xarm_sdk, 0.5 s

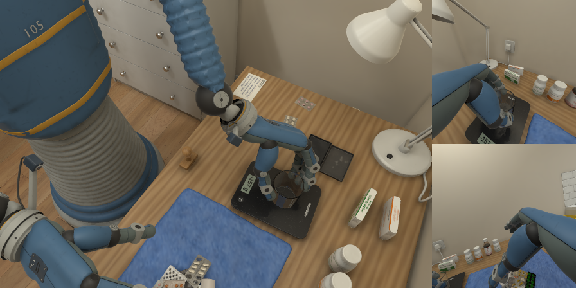R 756 -297 230, 63 53 -57, 77 -51 37, 154, tips 26 -17 196, 37 167 199, 7 168 200, -22 168 194. L 886 52 92, 38 -31 -87, -64 -77 0, 68, tips 27 -27 198, 37 -121 200, 7 -121 200, -22 -114 194. Camera 923 -336 809, -31 47 -83, 85 53 -2
right.set_servo_cartesian([755.9, -296.6, 229.7, 146.8, -47.2, 82.1])
right.set_gripper_position(850)
right.move_thumb(26.3, -17.3, 196.4)
right.move_index(37.1, 167.0, 198.5)
right.move_middle(7.0, 167.8, 199.6)
right.move_ring(-22.1, 168.4, 193.7)
left.set_servo_cartesian([885.6, 51.7, 92.1, -179.7, -29.1, -39.8])
left.set_gripper_position(377)
left.move_thumb(27.1, -27.0, 197.9)
left.move_index(37.2, -120.9, 199.9)
left.move_middle(6.8, -121.2, 199.7)
left.move_ring(-21.7, -114.5, 193.6)

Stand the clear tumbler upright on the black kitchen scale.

right.set_servo_cartesian([756.2, -296.7, 229.7, 146.7, -47.2, 82.1])
left.set_servo_cartesian([885.3, 51.5, 90.5, -179.7, -29.1, -39.9])
left.set_gripper_position(397)
left.move_thumb(27.4, -24.5, 198.1)
left.move_index(37.0, -123.3, 200.0)
left.move_middle(7.2, -123.4, 199.8)
left.move_ring(-21.7, -116.5, 193.6)
